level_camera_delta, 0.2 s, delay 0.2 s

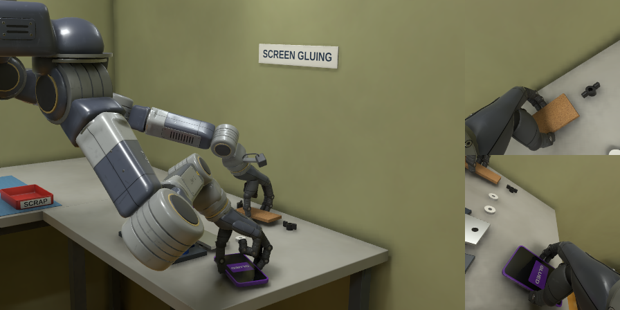R 25 475 1146, 1 100 0, 94 -1 35, 67, tips 14 5 125, 24 86 126, 6 87 125, -10 40 60, -21 40 54. L 76 473 1525, 0 100 1, -70 1 -72, 51, tips 15 -12 124, 24 -78 125, 6 -78 125, -10 -41 57, -21 -41 51. Base. Camera 500, 0 20 98, 100 -2 0

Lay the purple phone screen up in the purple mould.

R500479500500500500485t501511500i499492500m500497500r500501497l500501498 L500485500500500500485t500487499i500505499m499506499r500499500l500500500 B500500500
